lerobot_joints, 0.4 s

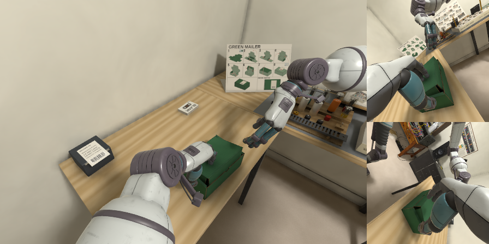R joints 50 74 -43 129 96 -50 -74, 521 -224 174, 45 13 -88, -24 97 1, 82, tips 22 7 153, 30 109 155, 6 110 155. L joints 71 45 -68 110 90 -47 -35, 587 -9 115, 3 -25 -97, -10 96 -25, 67, tips 21 -14 153, 30 -103 155, 6 -101 154. Torso joints 512. Base. Camera 397 292 615, 51 -57 -64, -74 -67 0
{"right_j1.pos": 50.3, "right_j2.pos": 74.4, "right_j3.pos": -43.3, "right_j4.pos": 128.7, "right_j5.pos": 96.2, "right_j6.pos": -49.6, "right_j7.pos": -73.7, "right_grip.pos": 69, "right_thumb_x.pos": 21.5, "right_thumb_y.pos": 6.9, "right_thumb_z.pos": 153.3, "right_index_x.pos": 29.6, "right_index_y.pos": 109.2, "right_index_z.pos": 154.7, "right_middle_x.pos": 5.7, "right_middle_y.pos": 109.6, "right_middle_z.pos": 154.6, "left_j1.pos": 70.7, "left_j2.pos": 44.9, "left_j3.pos": -68.0, "left_j4.pos": 110.5, "left_j5.pos": 90.1, "left_j6.pos": -47.2, "left_j7.pos": -34.6, "left_grip.pos": 57, "left_thumb_x.pos": 21.2, "left_thumb_y.pos": -14.4, "left_thumb_z.pos": 153.1, "left_index_x.pos": 29.5, "left_index_y.pos": -103.4, "left_index_z.pos": 154.5, "left_middle_x.pos": 5.9, "left_middle_y.pos": -101.2, "left_middle_z.pos": 154.3, "t1.pos": 512.4, "forward.pos": 0.0, "left.pos": 0.0, "turn_left.pos": 0.0}

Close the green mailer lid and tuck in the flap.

{"right_j1.pos": 50.4, "right_j2.pos": 74.4, "right_j3.pos": -43.2, "right_j4.pos": 128.7, "right_j5.pos": 96.2, "right_j6.pos": -49.9, "right_j7.pos": -73.6, "right_grip.pos": 69, "right_thumb_x.pos": 21.1, "right_thumb_y.pos": 7.8, "right_thumb_z.pos": 153.4, "right_index_x.pos": 29.5, "right_index_y.pos": 109.5, "right_index_z.pos": 154.7, "right_middle_x.pos": 6.2, "right_middle_y.pos": 109.1, "right_middle_z.pos": 154.6, "left_j1.pos": 74.4, "left_j2.pos": 43.0, "left_j3.pos": -70.1, "left_j4.pos": 110.0, "left_j5.pos": 87.6, "left_j6.pos": -53.5, "left_j7.pos": -31.8, "left_grip.pos": 55, "left_thumb_x.pos": 21.4, "left_thumb_y.pos": -14.1, "left_thumb_z.pos": 153.1, "left_index_x.pos": 30.6, "left_index_y.pos": -97.8, "left_index_z.pos": 154.5, "left_middle_x.pos": 5.9, "left_middle_y.pos": -101.2, "left_middle_z.pos": 154.3, "t1.pos": 512.1, "forward.pos": -0.1, "left.pos": 0.1, "turn_left.pos": 0.0}
